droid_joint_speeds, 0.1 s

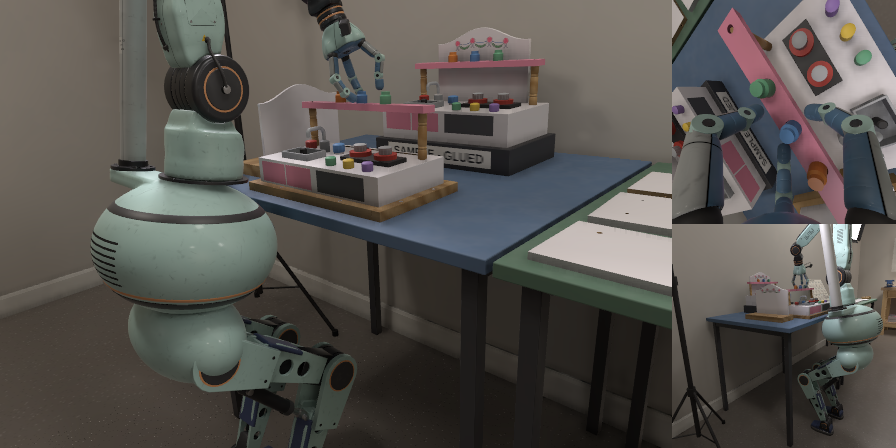R joints -1 -18 135 -33 50 -93, 278 -100 965, 11 -41 -91, -39 82 -42, 55, tips 0 -34 147, 30 18 147, -33 19 146. Torso joints 155. Base. Camera -538 -884 1060, 63 70 -32, 72 -69 -7

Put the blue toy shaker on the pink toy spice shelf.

[-0.38, 0.01, -0.37, 0.29, 0.51, 0.19, 0.61, 0.000, 0.000, 0.000, 0.000, 0.000, 0.000, 0.031, -0.031, 0.009, 0.000, 0.000, 0.000, 0.00]
